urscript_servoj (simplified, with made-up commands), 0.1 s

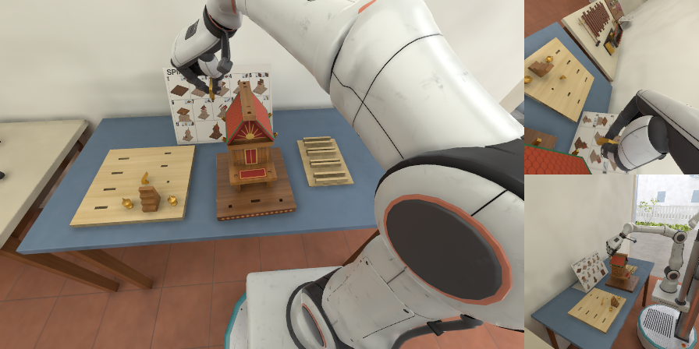R joints -21 -4 92 3 62 -84, 578 256 314, 42 -12 -90, 27 96 -1, 0, tips 21 53 176, 23 79 179, 9 64 89, -14 60 79, -31 60 72. Torso joints 354. Base. Head -4 51. Camera 17 152 615, 63 -4 -78, -7 -100 0
servoj([-0.3732, -0.0768, 1.5987, 0.0486, 1.0765, -1.4748])
rq_move(255)
set_thumb([0.021, 0.053, 0.176])
set_index([0.023, 0.079, 0.179])
set_middle([0.009, 0.064, 0.089])
set_ring([-0.014, 0.060, 0.079])
set_little([-0.031, 0.060, 0.072])
set_torso([0.354])
set_base([0.000, 0.000, 0.0000])
set_head([-0.0693, 0.8886])

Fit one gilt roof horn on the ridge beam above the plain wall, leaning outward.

servoj([-0.2290, -0.0168, 1.4757, 0.1509, 1.3101, -1.8388])
set_thumb([0.023, 0.070, 0.171])
set_index([0.026, 0.060, 0.172])
set_ring([-0.015, 0.060, 0.080])
